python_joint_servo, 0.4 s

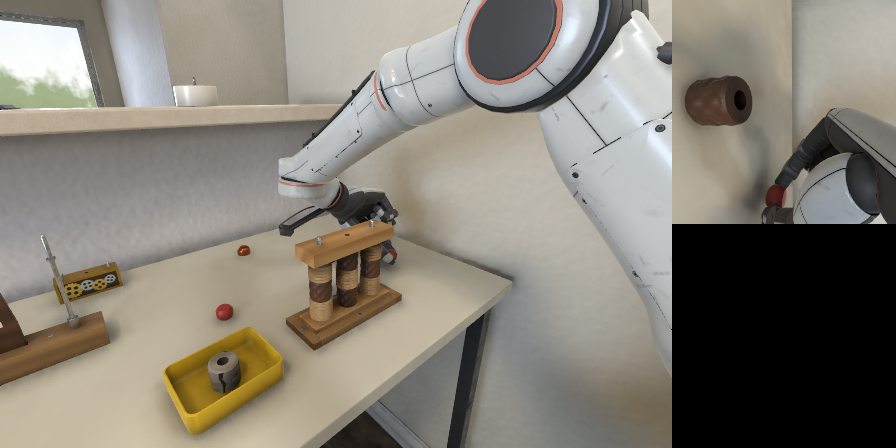R joints 5 35 85 -84 86 33, 625 -254 30, -53 -42 -73, 61 -79 1, 12, tips 22 43 177, 23 87 178, 9 64 89, -14 61 79, -31 60 72. Torso joints 347. Base. Camera 186 276 360, 72 -60 -36, -65 -76 -1
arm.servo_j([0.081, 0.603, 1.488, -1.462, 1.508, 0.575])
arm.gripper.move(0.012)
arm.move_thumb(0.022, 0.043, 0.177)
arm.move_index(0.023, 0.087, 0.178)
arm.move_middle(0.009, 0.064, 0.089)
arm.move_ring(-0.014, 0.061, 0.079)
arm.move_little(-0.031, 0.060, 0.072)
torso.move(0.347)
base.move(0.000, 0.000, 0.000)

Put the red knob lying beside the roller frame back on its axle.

arm.servo_j([0.047, 0.712, 1.397, -1.592, 1.673, 0.443])
arm.gripper.move(0.000)
arm.move_thumb(0.023, 0.053, 0.174)
arm.move_index(0.023, 0.078, 0.175)
arm.move_ring(-0.015, 0.061, 0.079)
arm.move_little(-0.030, 0.059, 0.072)
